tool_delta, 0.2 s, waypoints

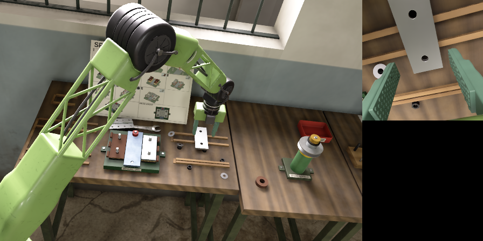R 236 940 945, 0 100 0, 100 0 2, 65. Base. Camera 1003, 11 68 73, 99 -15 0

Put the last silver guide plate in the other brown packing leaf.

R518500525500500500500 B500500500
